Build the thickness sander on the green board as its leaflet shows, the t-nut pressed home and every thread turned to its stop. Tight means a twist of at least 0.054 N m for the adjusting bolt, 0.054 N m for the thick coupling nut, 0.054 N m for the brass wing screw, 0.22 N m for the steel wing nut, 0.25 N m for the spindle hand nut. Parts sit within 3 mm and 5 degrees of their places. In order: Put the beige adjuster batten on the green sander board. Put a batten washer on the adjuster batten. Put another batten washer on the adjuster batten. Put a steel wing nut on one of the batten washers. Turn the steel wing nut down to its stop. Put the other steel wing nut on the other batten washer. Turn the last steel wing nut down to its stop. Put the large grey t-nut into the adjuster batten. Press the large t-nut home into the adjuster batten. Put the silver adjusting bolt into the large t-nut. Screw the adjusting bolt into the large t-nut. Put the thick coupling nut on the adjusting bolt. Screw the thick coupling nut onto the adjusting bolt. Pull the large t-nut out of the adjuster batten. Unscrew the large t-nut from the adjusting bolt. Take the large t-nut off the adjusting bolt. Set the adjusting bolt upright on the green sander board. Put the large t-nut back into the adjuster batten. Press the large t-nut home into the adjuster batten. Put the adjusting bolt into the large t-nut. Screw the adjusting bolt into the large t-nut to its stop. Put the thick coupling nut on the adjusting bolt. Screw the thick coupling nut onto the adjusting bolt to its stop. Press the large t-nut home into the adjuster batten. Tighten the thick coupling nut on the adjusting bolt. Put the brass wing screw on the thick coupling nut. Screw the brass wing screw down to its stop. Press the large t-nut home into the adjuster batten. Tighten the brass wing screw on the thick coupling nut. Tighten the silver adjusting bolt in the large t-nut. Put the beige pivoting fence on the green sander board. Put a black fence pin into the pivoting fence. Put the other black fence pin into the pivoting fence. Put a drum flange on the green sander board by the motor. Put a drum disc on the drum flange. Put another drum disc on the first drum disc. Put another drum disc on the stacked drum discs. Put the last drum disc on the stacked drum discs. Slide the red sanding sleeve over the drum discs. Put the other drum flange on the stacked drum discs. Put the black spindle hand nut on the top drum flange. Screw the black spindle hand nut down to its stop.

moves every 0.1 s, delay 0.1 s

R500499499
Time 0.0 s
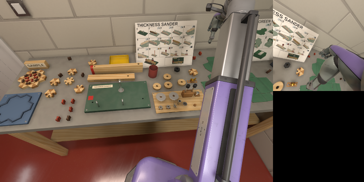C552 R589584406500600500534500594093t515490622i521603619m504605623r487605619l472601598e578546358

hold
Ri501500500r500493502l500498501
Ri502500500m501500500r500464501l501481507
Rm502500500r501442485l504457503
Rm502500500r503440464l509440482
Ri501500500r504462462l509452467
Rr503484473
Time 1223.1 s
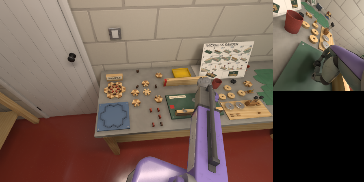C552 R629699379500600500599500483005t518529604i518563604m506536586r492531577l482532569e591643357

Ri501496499m500498496r500499496l502499496
Ri501496499m500498496r500499496l501500496
Ri501495499m500499496r500499496l501500497
Rm500499496r500499496l501500498
Rm500499497r500499496l500500498
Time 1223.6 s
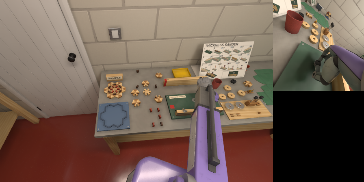C552 R629698379500600500599500483001t518532604i519562605m507533579r492530572l483531563e591643357

R501502499m500500497r500499496
hold
hold
hold
R500503500
hold
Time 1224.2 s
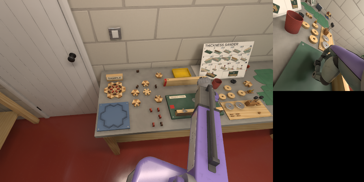C552 R629698379500600500599500483001t518532604i519562605m507533576r492529569l483531561e591643357

hold
R501503499500485501500i501494497m500500498r500500497l501500499
R502503499500470501500m500500497l501500498
R502503499500456501500i500495498m500500497r500500497
R502503500500449500500
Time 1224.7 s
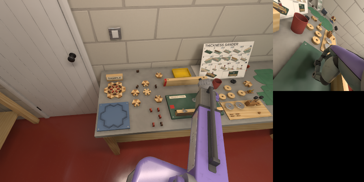C552 R629699379500600500600500502001t518532603i519562604m507533574r492529567l483530559e592643352

R502503500500446500500t500503498i501494498m500500498r499500497l501501499
R501503500501447500500
R501503500501448500500
R501503500501449500500
R501503501501449500500t500502499i501495498m500500501r500501499l500500502
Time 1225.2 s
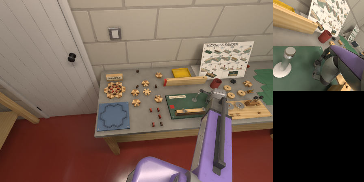C552 R629698380500600500562500579000t518532603i518563604m507533571r492529565l483531557e602643335

R501503501500447501500
R500503501500445501500m500500502r500501500l501500503
R500503502500444501500
R500503502501445501500
R499503502500445501500
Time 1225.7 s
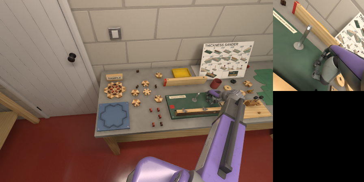C552 R629698380501600500476501597000t518533603i518563604m507533573r492530566l483531559e624643336

R499503501500444501500
R498503501500445501500
R498503500499445501500
R498503500499445500500
R498503500499449500500
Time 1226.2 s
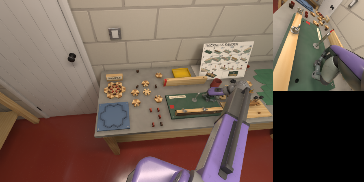C552 R629698381500600501407500537000t518533603i518563604m507533573r492530566l483531559e640644355

R498502500499456501500
R499502499499470501500
hold
R500502499499496500500
hold
